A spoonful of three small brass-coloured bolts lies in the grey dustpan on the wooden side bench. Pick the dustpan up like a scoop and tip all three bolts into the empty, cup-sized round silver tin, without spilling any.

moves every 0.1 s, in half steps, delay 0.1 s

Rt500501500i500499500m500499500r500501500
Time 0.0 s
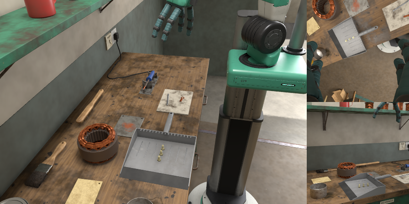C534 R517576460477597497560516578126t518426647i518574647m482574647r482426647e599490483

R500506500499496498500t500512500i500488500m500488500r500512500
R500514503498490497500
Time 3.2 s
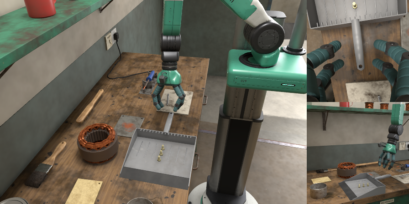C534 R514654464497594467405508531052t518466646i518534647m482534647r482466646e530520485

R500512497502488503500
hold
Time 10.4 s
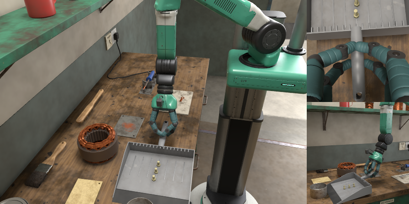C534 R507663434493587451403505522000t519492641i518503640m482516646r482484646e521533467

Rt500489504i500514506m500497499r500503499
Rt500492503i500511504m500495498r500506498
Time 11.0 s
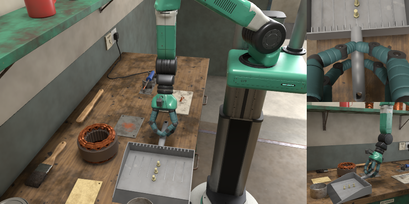C534 R507663434493587451403505522000t519493641i518503639m482515645r482484646e521533467

Rt500510494i500486492m500467482r500534481
Rt500504498i500495498m500476489r500525488
Rt500497501i500504502m500485494r500516494
Rt500490503i500513505m500495498r500506498
Rt500490504i500514506m500497499r500504499
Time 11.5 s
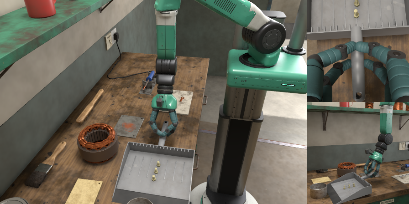C534 R507663434493587451403505522000t518491641i518504640m482516646r482483646e521533467

Rt500501500i500500501m500486494r500515494
R502504509497500500500t500517492i500478488m500469484r500531484
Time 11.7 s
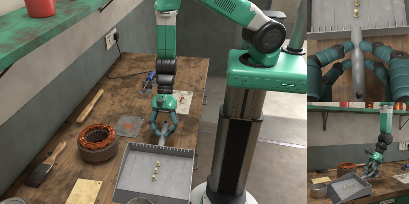C534 R507663434493587451403505522013t519484644i518512644m482517646r482483646e521533467

R504512519496500501500t500527484i500464475m500458472r500542472
R506518528493500500500t500520488i500472480m500458473
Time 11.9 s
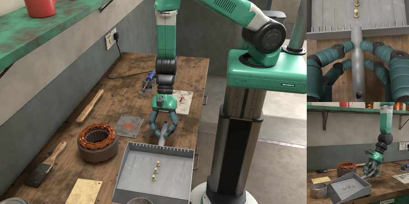C534 R508663435493587451403505522000t519490642i518506641m482516646r482484646e520534467

R505520531491500502500t500513493i500481488m500463478r500537477
R507520530491500502500t500507497i500490495m500471486r500529485
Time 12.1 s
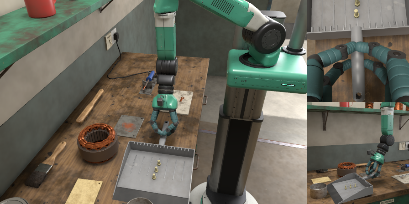C534 R508665438493586449403505522000t519493640i518503639m482515645r482484646e518536471

R506518528494500502500t500500501i500498500m500480492r500520491
R503512518496500501500t500493503i500507504m500490497r500511496
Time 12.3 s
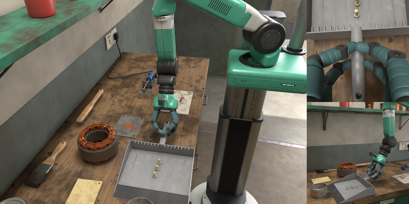C534 R509667441492584446403505522000t519493641i518503639m482515645r482484646e516539475

R502504509t500489504i500514506m500497499r500503499
Rt500492502i500511504m500495498r500506498
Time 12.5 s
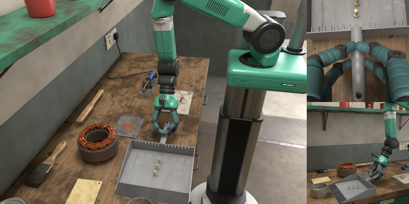C534 R509669443492583445403505522000t519490642i518505641m482516646r482483646e515541477

Rt500509496i500489494m500477490r500523490
Rt500524488i500469481m500462478r500538478
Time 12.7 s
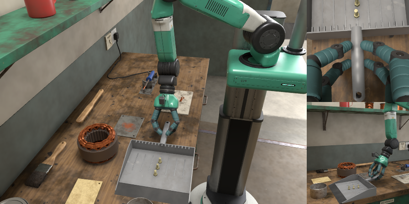C534 R509669443492583444403505522015t519483644i518514645m482517646r482483646e514541478

Rt500526486i500466477m500458473r500542472
Rt500515492i500479487m500462477r500539476
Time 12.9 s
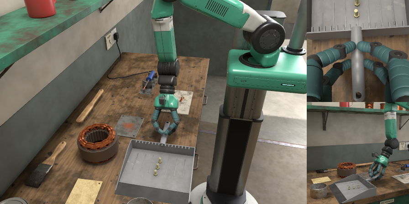C534 R509669443492583444403505522000t519492641i518503639m482515646r482483646e514541478

Rt500508495i500488493m500470484r500531483
Rt500501499i500497499m500479491r500523490
Rt500495502i500506503m500488496r500513495
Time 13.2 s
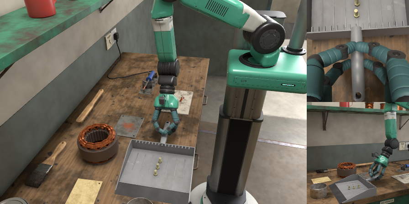C534 R509669443492583444403505522000t519492641i518503639m482515645r482483646e514541478

Rt500489504i500514506m500497499r500504499
Rt500488504i500515506m500499499r500502499
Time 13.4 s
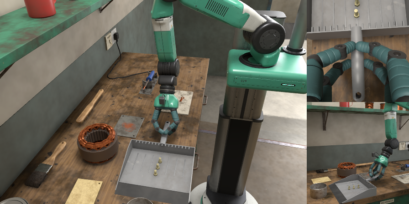C534 R509669443492583444403505522000t519489642i518506641m482516646r482483646e514541478

Rt500485503i500519504m500507500r500494500
R500498500t500483501i500520502m500515500r500486500
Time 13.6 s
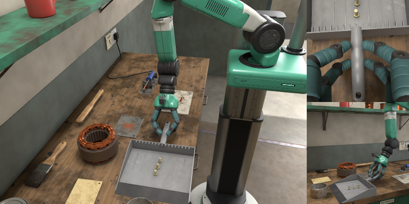C534 R509669443492583444403505522020t519481645i518516645m482517646r482482646e514541478

Rt500485501i500518501m500516501r500485500
R500498503t500491500i500511500
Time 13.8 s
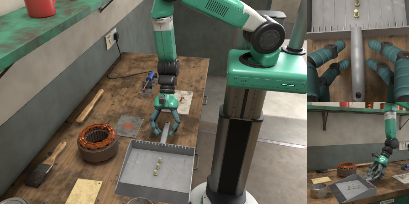C534 R509669443492583444403505522043t519470646i518528646m482525646r482474646e515541478

R500498503t500497500i500505500
R500498503i500501500
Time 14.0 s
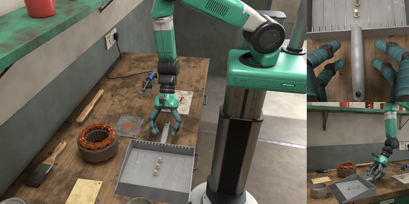C534 R509668443492583444403505522055t519464646i518535647m482533647r482467646e515541478

R501498502t500501500
R501492504
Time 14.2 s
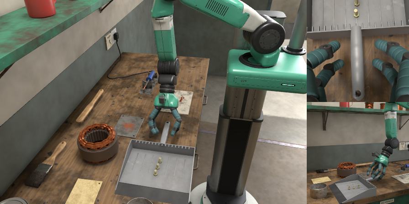C534 R509668444492583444403505522055t519464646i518535647m482533647r482466646e515541478

R502484509i500499500
R501480512507500500500t500501501
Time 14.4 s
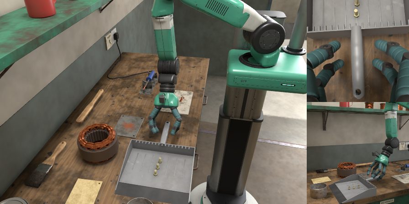C534 R509667444492583444403505522055t519465646i518535647m482534647r482466646e515540479

R500484507516498498500i500499500
R500488500525496497500
